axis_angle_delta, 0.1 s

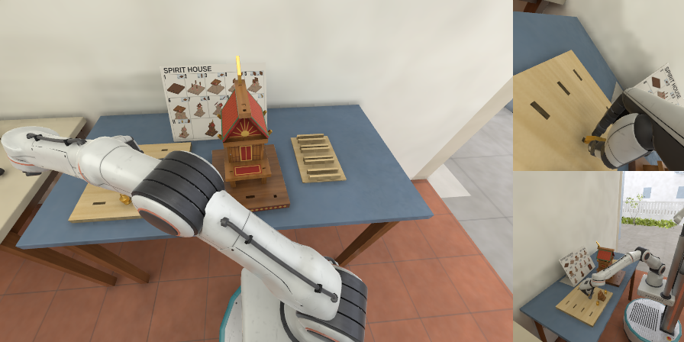R 501 544 43, -1 -35 -94, 100 0 -1, 0, tips 21 53 176, 23 78 179, 9 63 91, -14 59 80, -31 59 73. Base. Head -4 51. Camera 17 154 615, 63 -5 -78, -7 -100 0

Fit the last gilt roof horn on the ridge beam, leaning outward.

position: 0.0 0.0 1.7; rotation: -0.77 0.63 0.05 0.1; thumb: 0.2 1.6 -0.6; index: 0.3 -1.8 -0.7; middle: 0.0 0.0 -0.1; ring: 0.0 0.2 -0.1; little: 0.0 0.0 -0.1
base: 0.0 0.0 0.0
